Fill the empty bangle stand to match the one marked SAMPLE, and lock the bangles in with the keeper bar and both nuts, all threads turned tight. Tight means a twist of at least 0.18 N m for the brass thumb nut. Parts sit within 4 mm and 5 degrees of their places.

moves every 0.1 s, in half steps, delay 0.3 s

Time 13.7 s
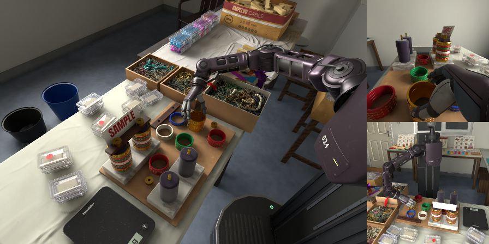C547 R525653402530576442416492446067t515501604i518585605m503577605r490585602l476585588e592602433

hold
hold
R497470489
R492442474500498500500
R484428446500494500500
R475430422500492500500
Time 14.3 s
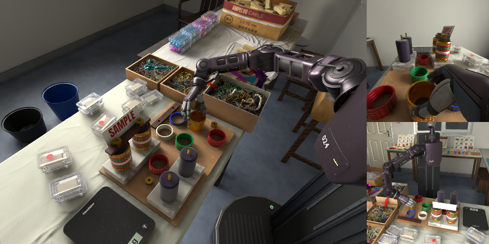C547 R525653402530576442416492446066t515502605i518585605m503577605r490585602l476585588e592602433

R472436408500492500500e465486492
R471440402500490500500
R469442401500490500500
R469446401499490502500
R468454399499492502500
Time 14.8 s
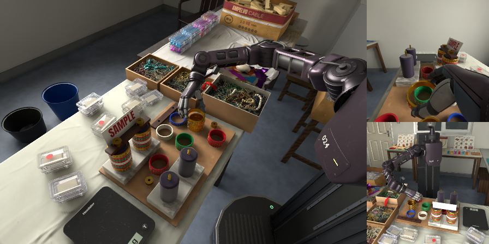C547 R520637387532576444419492442066t515502605i518585605m503577605r490585602l476585588e588598433

R468462396500492500500
R467474393500490500500
R466484390500490500500e428500444
R466492388499492502500
R466498390499492502500
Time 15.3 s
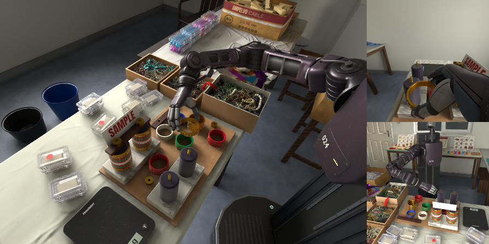C547 R511624361537577448424493435066t515502605i518585605m503577605r490585602l476585588e573598425

R469502394499492502500
R471504402500492500500
R477508423502494501500
R486510447
R494506475499500502500
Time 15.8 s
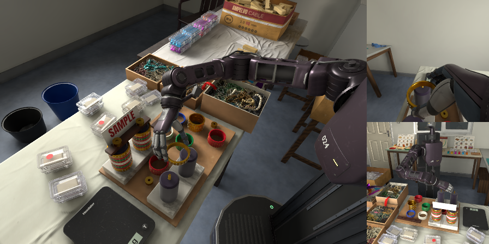C547 R502622333542576451430492429066t515502605i518585605m503577605r490585602l476585588e555599407

hold
hold
hold
R501516498
R499534502
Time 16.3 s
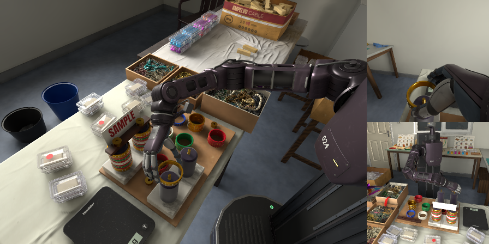C547 R498624321543576452432492427066t515502605i518585605m503577605r490585602l476585588e549600397

R499536502
R502530501e503508499
R504524498
R502526497
R501536498
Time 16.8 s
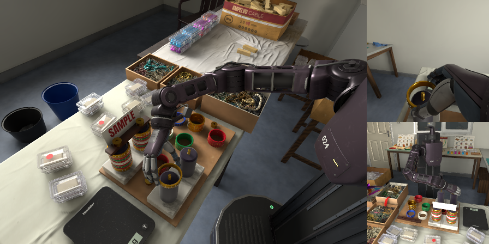C547 R498630322543576452432492427066t515502605i518585605m503577605r490585602l476585588e549603397

R501546498
R501556498
R501560498
R501560498
R501558498
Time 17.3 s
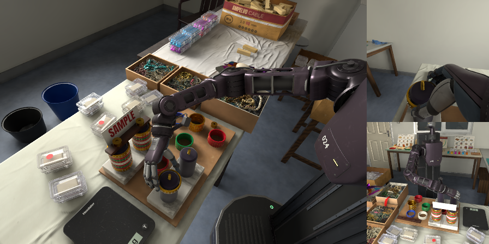C547 R498639322543576452432492427066t515502605i518585605m503577605r490585602l476585588e550607395

R502550497
R501536498
R501518498502500501500
R501506498
hold
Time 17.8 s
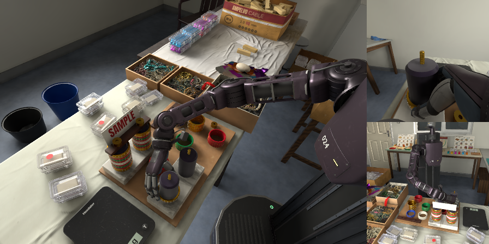C547 R498653322543576452432492427066t515502605i518585605m503577605r490585602l476585588e552614390

hold
Rt499501500m500499500
Rt499500500m500499500
Rt500499500i500501500m500501500r500501500l500501500
Rt500498500i500503499m500503500r500504500l500502499
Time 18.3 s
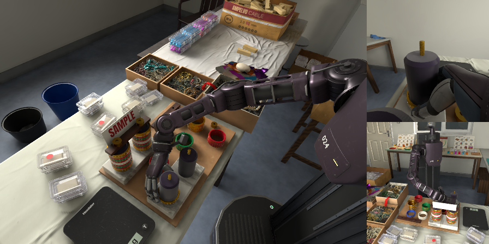C547 R498657322543577452433492427066t515502605i518585605m503577605r490585602l476585588e552615389

Rt501497500m500504500r500503500
Ri500499500r500498500l500499500
R501494498t499496500m500504500r500497500l500499501
R501468498i500498501
R501438498t498498500e493468524
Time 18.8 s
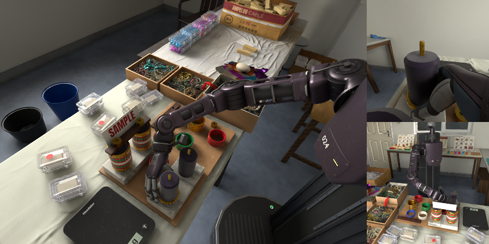C547 R498657322543577452432492427071t514500605i518587605m503580606r489587602l476585587e552615389

R503412499t499499500e490456531
R504396505i500499500e492452535
R511396521e499452544
R515404540498502499500
R525428567498504499500
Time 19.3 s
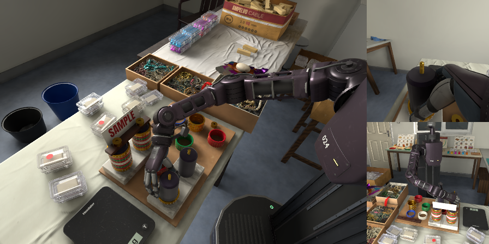C547 R498646322543577452432492427078t513495605i518585605m503584606r489585602l476585587e551609393

R531456587500506500500
R537484597500506500500t499500500
R537506600501504498500
R534522598499504497500
R532530597498506499500e562500552
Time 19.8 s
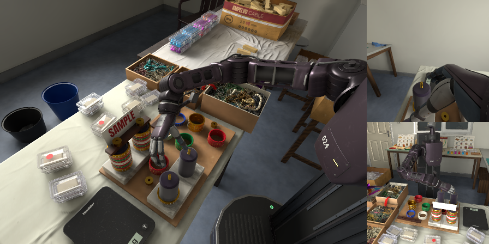C547 R501625333541577451431492428078t513494605i518585605m503585606r489585602l476585588e556600409

R535536596500506500500
R535540596500506500500
R533540595500506500500
R533540595501506498500
R533540595501504498500
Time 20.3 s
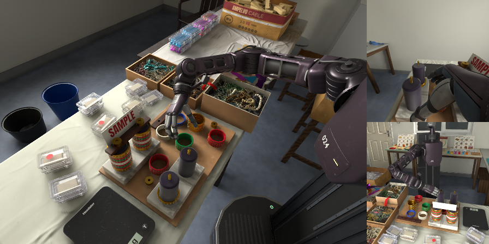C547 R511630362539576448426492433078t512494605i518585605m503585606r489585602l476585588e573600424

R533540595500504500500
R532542590502506501500
R528540581503506499500e523496512
R521536557e511498505
R513528536500502500500
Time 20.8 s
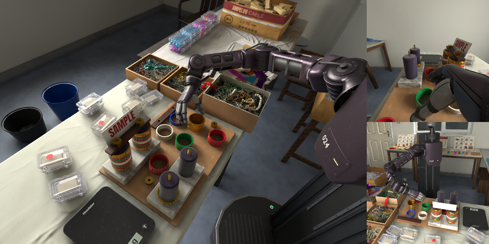C547 R519640386536576446423492437078t512494605i518585605m503585606r489585602l476585588e586601431

R507518516
hold
hold
hold
R500516496
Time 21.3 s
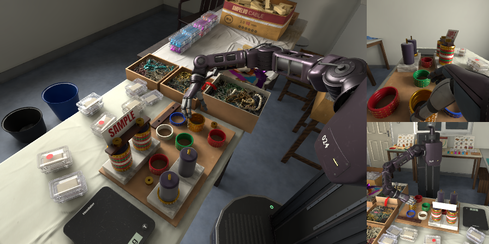C547 R524649402534576445421492440078t512494605i518585605m503585606r489585602l476585588e589601432

R500534496
R499538497501500498500
R499528497
R501516498
hold
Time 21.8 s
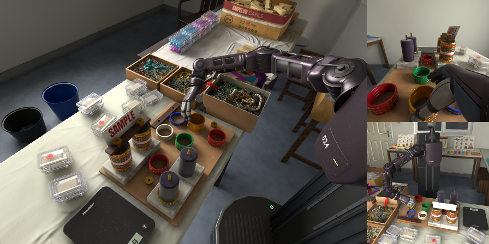C547 R524653402534576445421492439078t512494605i518585605m503585606r489585602l476585588e589603431

hold
hold
Rt502509500m500492500
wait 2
Rm500496499
Rt501504499m501493499
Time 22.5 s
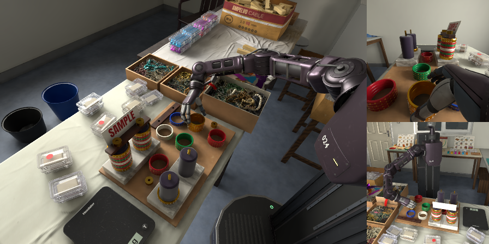C547 R524657402535576445421493439074t513497605i518585605m503583606r489585602l476585588e587605430

Rt501506499m501492499
Rt500508499m501491499
Rt500509499m500490499
Rt499508500m500489499
hold
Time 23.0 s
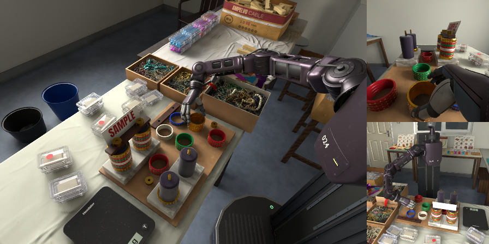C547 R524657402535576445421493439067t515502604i518585605m504578605r489585602l476585588e587605430

hold
R498468487500498500500
R496438472500496500500
R490426447502494501500
R484428422500490500500
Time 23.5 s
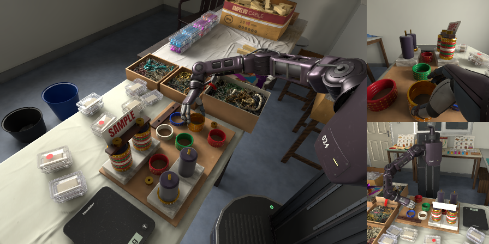C547 R524657402535576445421493439066t516503604i518585605m503578605r489585602l476585588e587605430

R482430407500488500500
R479434400499488502500e462488489
R479438400499488502500e457490483
R481438401498488499500e451494477
R482442400498488499500e445496471
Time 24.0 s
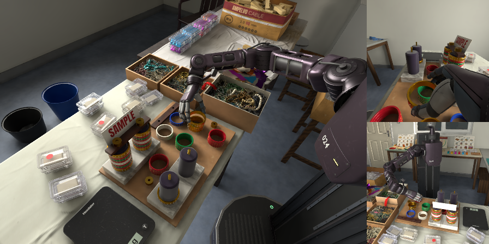C547 R522642390538577448425493435066t516503604i518585605m503578605r489585602l476585588e586600431

R479448396499486502500e440498463
R479464396499486502500e437498457
R481482401500488500500e442504453
R485498421500492500500
R491508445500496500500
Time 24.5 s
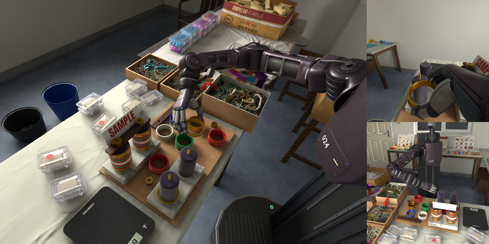C547 R516625361544577453434492426066t516503604i518585605m503578605r489585602l476585588e572598424

R498508473
hold
R501500498499500502500
hold
hold
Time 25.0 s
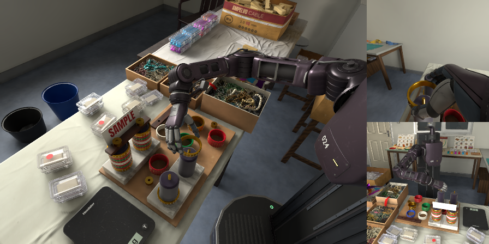C547 R512624344547576456439493421066t516503604i518585605m503578605r489585602l476585588e561600415

R503518499
R503536499
R501540498
R501532498
R503526499
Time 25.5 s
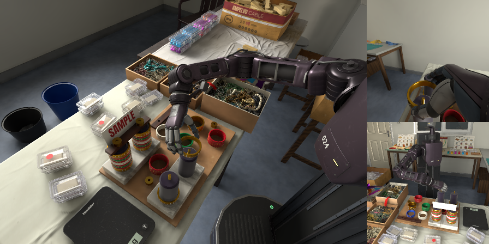C547 R512625344547577456439492421066t516503604i518585605m503578605r489585602l476585588e562601415

R501524498
R501534498
R502546497
R502556497
R501560498
